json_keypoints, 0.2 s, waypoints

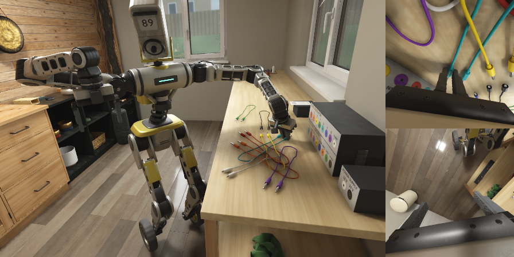R 314 -344 260, 0 0 -100, 0 100 0, 110. L 448 458 18, -4 47 -88, -100 -9 0, 13. Base. Camera 1064 -433 507, -80 47 -38, 53 85 -6
{"right": {"points": [314.1, -343.7, 380.0, 314.1, -408.7, 260.0, 314.2, -278.7, 260.0]}, "left": {"points": [453.0, 402.2, 124.2, 431.6, 456.7, 18.2, 464.1, 459.5, 18.1]}, "base": [0.0, 0.0, 0.000]}

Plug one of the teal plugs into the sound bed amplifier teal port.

{"right": {"points": [314.5, -343.7, 380.2, 314.4, -408.8, 260.3, 314.6, -278.8, 260.2]}, "left": {"points": [452.9, 400.8, 136.8, 437.8, 455.8, 30.7, 457.7, 457.5, 30.7]}, "base": [-0.4, 0.1, 0.000]}
